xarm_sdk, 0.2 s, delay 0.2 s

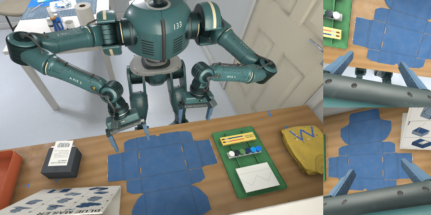R 475 -180 939, 44 17 -88, 16 -98 -10, 110. L 406 78 929, 23 -8 -97, -3 -100 8, 110. Base. Camera 824 -136 1576, -61 11 -79, 19 98 0
right.set_servo_cartesian([474.7, -180.3, 939.4, -173.3, -27.3, 6.4])
right.set_gripper_position(850)
left.set_servo_cartesian([405.5, 78.3, 928.8, 175.5, -13.6, -0.8])
left.set_gripper_position(850)
base.move(0.0, 0.0, 0.0)

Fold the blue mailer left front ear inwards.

right.set_servo_cartesian([439.8, -183.0, 918.9, -174.6, -15.5, -0.6])
left.set_servo_cartesian([414.7, 57.7, 919.4, 175.2, -14.6, -1.2])
base.move(-0.1, -0.2, 0.0)
